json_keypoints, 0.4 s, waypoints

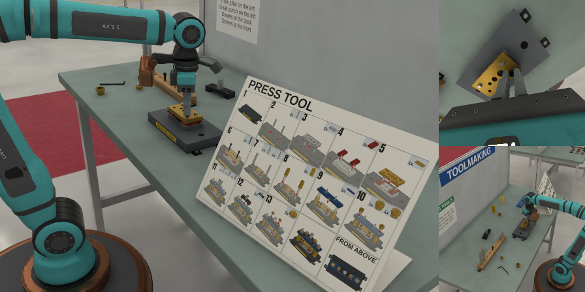R 381 -231 960, 0 0 -100, -82 -57 0, 11. Base. Camera -460 -871 1418, 74 47 -48, 54 -84 3
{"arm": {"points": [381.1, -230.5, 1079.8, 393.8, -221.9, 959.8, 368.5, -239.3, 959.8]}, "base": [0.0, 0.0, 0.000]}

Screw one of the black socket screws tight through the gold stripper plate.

{"arm": {"points": [380.7, -230.4, 1078.9, 390.5, -228.2, 958.9, 371.0, -232.9, 958.9]}, "base": [-0.2, -0.1, 0.000]}
